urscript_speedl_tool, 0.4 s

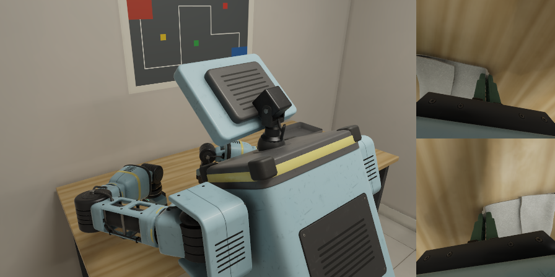R -7 745 1122, 2 100 -3, 66 -3 -75, 5. L -213 746 957, 3 100 -3, -66 4 75, 4. Base. Camera 779, -1 39 92, 100 2 0

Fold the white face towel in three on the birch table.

speedl(in_tool([-0.001, 0.033, -0.036, 0.10, 0.00, 0.00]), a=5) # right
rq_move(245) # right
speedl(in_tool([0.000, -0.031, -0.037, -0.09, 0.00, 0.01]), a=5) # left
rq_move(255) # left
set_base([0.000, 0.000, 0.000])
